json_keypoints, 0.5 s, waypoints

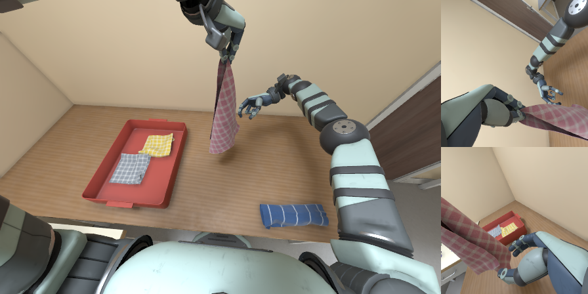R 560 -55 241, -82 45 -35, 55 79 -28, 34, tips 13 16 105, 20 63 105, 5 62 105, -8 34 56. L 487 24 479, 28 9 -96, -70 69 -15, 0, tips 13 -34 105, 22 -40 105, 6 -39 106, -8 -36 47. Base. Head 5 55. Camera 126 5 639, 57 5 -82, 9 -100 0
{"right": {"points": [658.4, -108.5, 283.0, 544.8, -76.1, 248.9, 574.4, -33.6, 233.6], "thumb": [12.9, 15.9, 104.9], "index": [19.9, 62.7, 105.3], "middle": [5.2, 62.5, 105.2], "ring": [-8.2, 34.0, 55.9]}, "left": {"points": [453.1, 13.7, 593.5, 480.0, 31.1, 477.5, 494.1, 17.2, 480.4], "thumb": [13.4, -34.3, 105.3], "index": [22.4, -40.2, 104.9], "middle": [5.6, -38.9, 105.8], "ring": [-8.3, -36.0, 46.6]}, "base": [0.0, 0.0, 0.000], "head": [0.088, 0.961]}

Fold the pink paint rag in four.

{"right": {"points": [658.6, -108.4, 283.1, 544.9, -76.0, 249.0, 574.6, -33.3, 233.5], "thumb": [13.0, 15.6, 104.9], "index": [19.9, 62.8, 106.0], "middle": [5.2, 62.6, 105.3], "ring": [-8.2, 34.0, 56.0]}, "left": {"points": [453.6, 14.4, 593.4, 480.5, 31.8, 477.3, 494.6, 17.9, 480.2], "thumb": [15.5, -56.9, 94.9], "index": [16.7, -30.3, 100.3], "middle": [3.3, -28.7, 98.8], "ring": [-8.2, -36.0, 46.5]}, "base": [0.0, 0.1, 0.000]}
